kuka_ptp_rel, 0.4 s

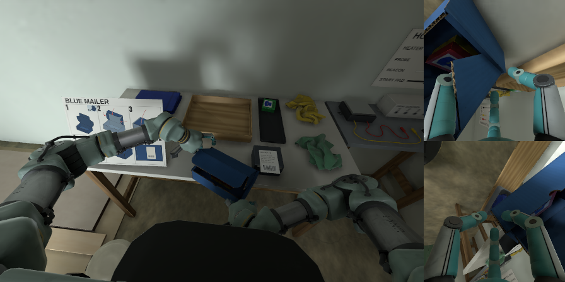R joints 56 21 -110 131 62 -129 158, 357 -64 51, 54 0 -84, 84 1 54, 32, tips 0 -24 147, 21 12 147, -21 12 147. L joints 59 36 -76 94 -132 60 104, 573 83 107, 33 -48 -81, 49 82 -28, 56, tips 0 36 147, 31 -18 146, -31 -18 147. Torso joints 436. Base. Head 6 48. Camera 104 9 690, 66 7 -75, 11 -99 0

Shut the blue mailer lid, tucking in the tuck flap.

R: PTP_REL {A1 0.52, A2 0.02, A3 0.49, A4 -0.93, A5 -0.19, A6 1.46, A7 -1.23}
R: GRIP(32.0)
L: GRIP(55.6)
